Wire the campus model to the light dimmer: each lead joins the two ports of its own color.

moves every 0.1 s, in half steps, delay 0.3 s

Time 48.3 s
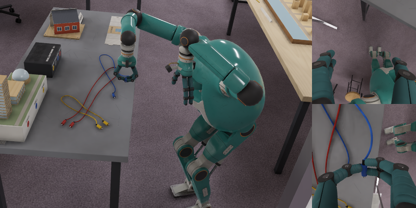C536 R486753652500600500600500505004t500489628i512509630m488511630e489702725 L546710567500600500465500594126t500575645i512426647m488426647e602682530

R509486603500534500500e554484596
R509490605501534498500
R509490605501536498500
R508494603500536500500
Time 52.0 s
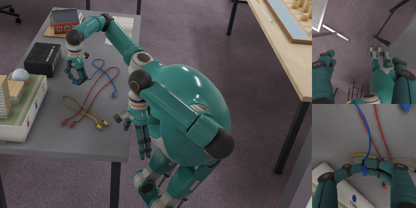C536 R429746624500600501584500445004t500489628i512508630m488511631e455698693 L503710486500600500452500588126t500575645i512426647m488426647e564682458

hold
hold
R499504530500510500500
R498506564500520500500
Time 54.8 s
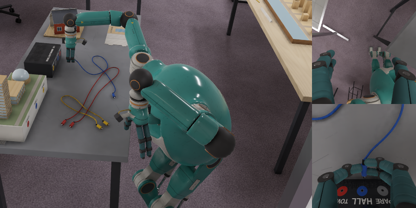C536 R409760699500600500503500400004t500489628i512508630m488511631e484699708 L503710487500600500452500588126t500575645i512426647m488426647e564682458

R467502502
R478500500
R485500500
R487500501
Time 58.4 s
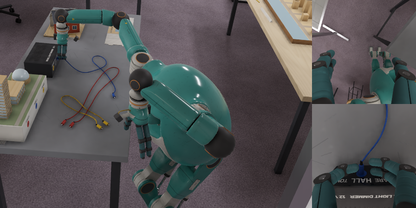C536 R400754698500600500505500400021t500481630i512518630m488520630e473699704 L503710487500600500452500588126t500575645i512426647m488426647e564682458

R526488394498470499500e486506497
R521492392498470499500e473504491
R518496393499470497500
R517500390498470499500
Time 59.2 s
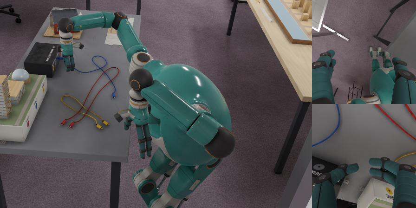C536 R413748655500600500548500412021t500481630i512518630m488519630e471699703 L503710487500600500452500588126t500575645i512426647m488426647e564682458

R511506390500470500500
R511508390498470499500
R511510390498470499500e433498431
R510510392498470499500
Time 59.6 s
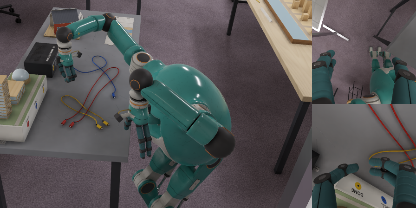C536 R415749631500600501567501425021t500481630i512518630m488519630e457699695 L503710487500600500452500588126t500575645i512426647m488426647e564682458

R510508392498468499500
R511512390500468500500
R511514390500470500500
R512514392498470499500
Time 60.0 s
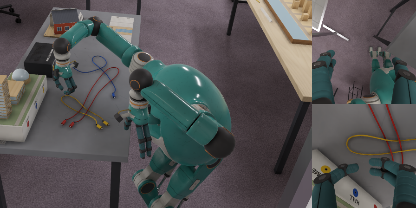C536 R418751607500600500582500443021t500481630i512518630m488519630e442699680 L503710487500600500452500588126t500575645i512426647m488426647e564682458

R515514396497470501500
R513512415497472501500e476502421
R510510439500474500500
R505506467500484500500
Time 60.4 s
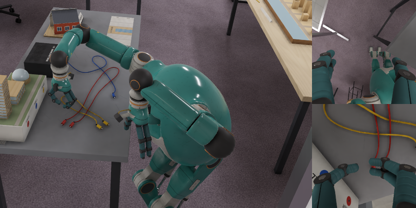C536 R420754584501600500593500463021t500481630i512518630m488519630e431701660 L503710487500600500452500588126t500575645i512426647m488426647e564682458

hold
hold
hold
hold
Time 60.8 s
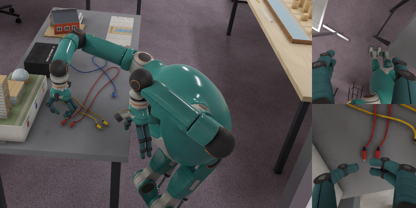C536 R422756573500600501597500477021t500481630i512518630m488519630e427701647 L503710486500600500452500588126t500575645i512426647m488426647e564682458

hold
R503518508500502500500
R507536516500506500500
R507544516500508500500
R504544510500508500500
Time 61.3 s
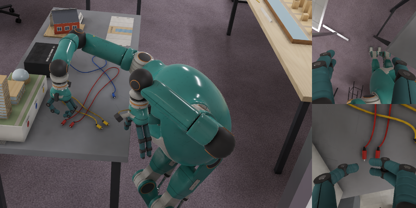C536 R422756573500600500597500477021t500481630i512518630m488519630e427701647 L503710486500600500452500588126t500575645i512426647m488426647e564682458

R500538506
R497528503
R490518504
R483510504
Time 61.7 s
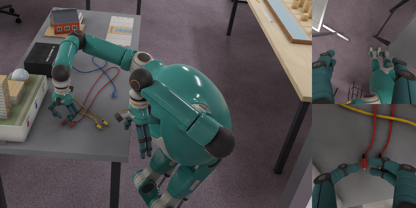C536 R423764576500600500596500473021t500481630i512518630m488519630e427705650 L503710487500600500452500588126t500575645i512426647m488426647e564682458

R485512505m500499501
R492516503
R497514503
Rm500501501
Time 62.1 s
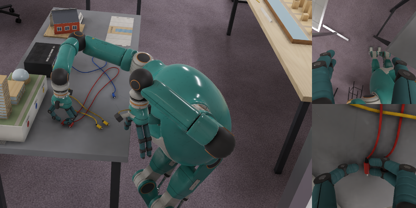C536 R421768576500600500596500472021t500481630i512518630m488518630e426707651 L503710487500600500452500588126t500575645i512426647m488426647e564682458

R500506500t500503500i500496500m500496500
R500506500500500500500t500504500i500495500
Rm500495500
Rt500504501i500496501m500496501
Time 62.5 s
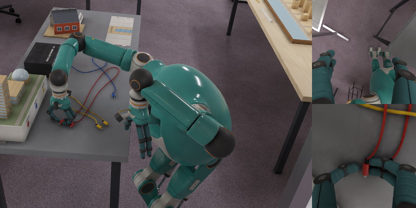C536 R420770577500600500596500472020t500481629i512518630m488517630e426707651 L503710487500600500452500588126t500575645i512426647m488426647e564682458

Ri500496501m500496501
Rt500503501i500496501m500496501
Rt500500499i500499499m500499499
Rt500505496i500496497m500496497
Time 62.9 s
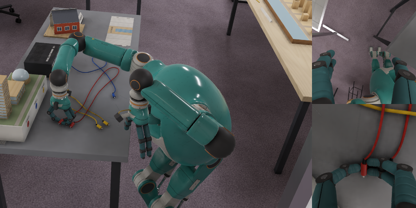C536 R420770577500600500596500472011t500485629i512513630m488513630e426707651 L503710487500600500452500588126t500575645i512426647m488426647e564682458

Rt500510493i500493495m500492495
Rt500511494i500491496
Ri500491496m500491496
hold
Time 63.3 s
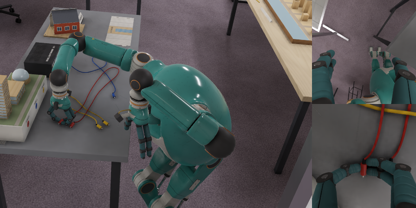C536 R420770577500600500596500472009t500486629i512511630m488511630e426707651 L503710487500600500452500588126t500575645i512426647m488426647e564682458

Rt500510494i500491496m500491496
hold
hold
R499488502t500516490i500486493m500486493
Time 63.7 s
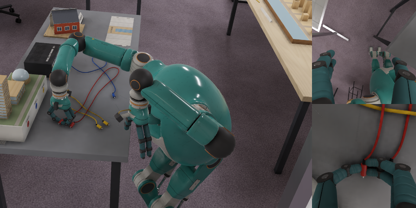C536 R420770577500600500596500472006t500487628i512510629m488510629e426707651 L503710487500600500452500588126t500575645i512426647m488426647e564682458

R498472499500502500500t500521485i500482489m500482489
R494462493500512500500t500520486i500483490m500482490
R491462485500526500500t500517489i500485492m500485492
R485464472500540500500t500515491i500486493m500486493
R482468460500554500500t500516490e497480460
R477476451502564501500i500486492m500485492
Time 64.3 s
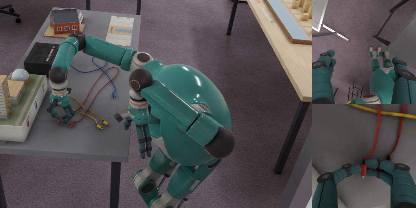C536 R419765576500600500595500468005t500488628i512510629m488510629e426706651 L503710487500600500452500588126t500575645i512426647m488426647e564682458

R473486450502570501500
R468498452500572500500
R460502455499572502500
R454510464499566502500
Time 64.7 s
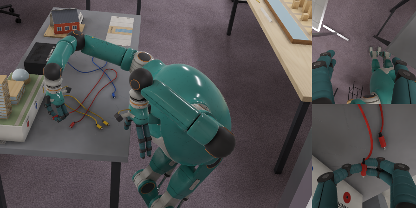C536 R415758568500600500576500435005t500488628i512510630m488510630e426702642 L503709487500600500452500588126t500575645i512426647m488426647e564682458

R452514474499558502500
R460514486499546502500
R474510494500532500500
R487506499500518500500
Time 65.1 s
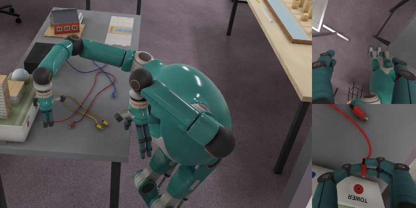C536 R407759559500600500534500406005t500488628i512510630m488510630e425703631 L503710487500600500452500588126t500575645i512426647m488426647e564682458

hold
hold
hold
R490498498
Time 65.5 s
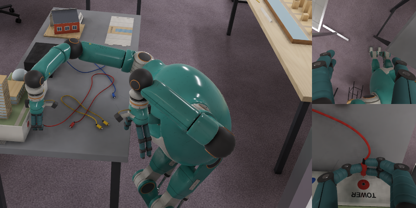C536 R401761557501600500509500400005t500488628i512510630m488510630e425704628 L503710487500600500452500588126t500575645i512426647m488426647e564682458

R479496498
R479496498
R483498499
R486500498
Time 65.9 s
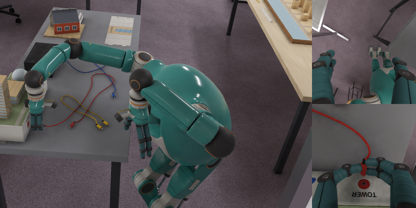C536 R400761557500600500508500400005t500488628i512510630m488510630e425704627 L503710487500600500452500588126t500575645i512426647m488426647e565682458

R486502498
R486500498
R482500501t500518488i500484491m500484491
R480500502t500520486i500483489m500482489
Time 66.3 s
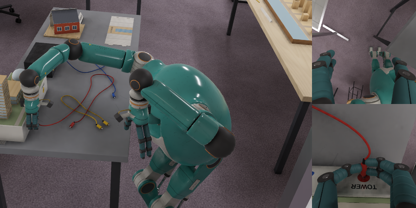C536 R396760557500600500509500400005t500488628i512510630m488510630e425705626 L503710487500600500452500588126t500575645i512426647m488426647e565682458

R478500502t500522483i500481487m500481487
Rt500523482i500480486m500480486
R485500500
Ri500480487
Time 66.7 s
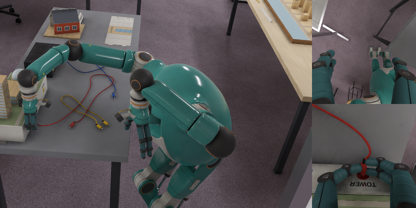C536 R394760557501600500509500400005t500488629i512510630m488510631e425705624 L504710487500600500452500588126t500575645i512426647m488426647e565682458

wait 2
R493500501
R499500502t500522483m500480487
R502500501500500500500t500516488i500486491m500486491
Rt500503497i500498497m500498497
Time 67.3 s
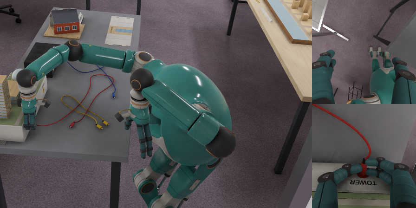C536 R394760557501600500509500400004t500488629i512510630m488510630e425705624 L504710487500600500452500588126t500575645i512426647m488426647e565682458

Rt500494501i500507500m500507500
Rt500492501i500508500m500508500
R500500500t500492501i500509500m500508500
Rt500495500i500505500m500505500
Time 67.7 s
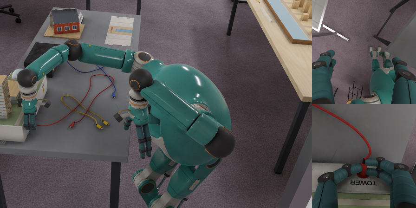C536 R394760557500600500509500400005t500488629i512510631m488510631e425705625 L503710487500600500452500588126t500575645i512426647m488426647e564682458

Rt500499500i500501500m500501500
R502498501
R506488500
R513474501500498500500
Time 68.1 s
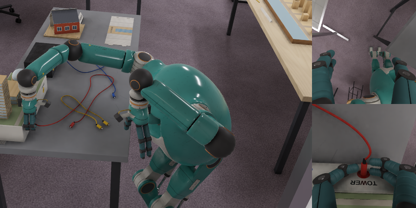C536 R394760557500600500509500400022t500480629i512519630m488518630e425705625 L503710487500600500452500588126t500575645i512426647m488426647e564682458

R530466501500486500500
R548464505500470500500
R562466508500452500500
R569470511500438500500e505478530
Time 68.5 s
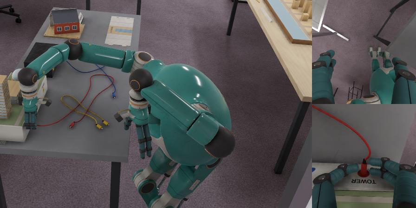C536 R395758557500600500509500400021t500481629i512518630m488518630e425704625 L503710487500600500452500588126t500575645i512426647m488426647e565682458

R575478513501426498500e504484528
R578484515501418498500e503490529
R578490515501416498500
R578496515501416498500
